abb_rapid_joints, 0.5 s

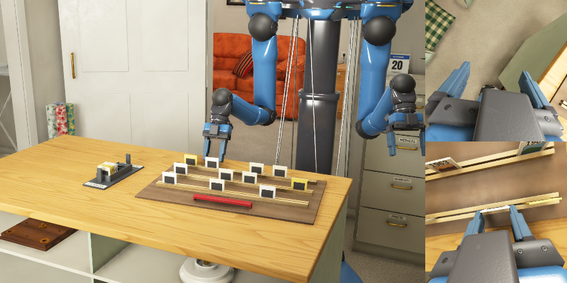R joints 20 -12 131 8 -94 -17, 416 -304 52, 43 0 -90, -1 -100 0, 49. L joints 21 -5 142 0 -109 0, 411 343 147, 45 17 -88, 36 -93 0, 94. Torso joints 698. Base. Camera 1997 205 629, -91 -30 -30, -31 95 1
T_ROB_R: MoveAbsJ [20.1,-12.4,130.8,8.3,-94.0,-16.9], vmax, fine, tool0;
T_ROB_R: g_MoveTo 49.2;
T_ROB_L: MoveAbsJ [21.2,-4.6,142.4,0.2,-109.4,-0.1], vmax, fine, tool0;
T_ROB_L: g_MoveTo 94.0;
Set_torso [698.2];
Set_base [0.0,0.0,0.0];

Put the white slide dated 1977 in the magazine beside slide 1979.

T_ROB_R: MoveAbsJ [20.5,-10.0,134.2,8.6,-99.8,-16.4], vmax, fine, tool0;
T_ROB_R: g_MoveTo 44.3;
Set_base [0.2,-0.1,0.0];
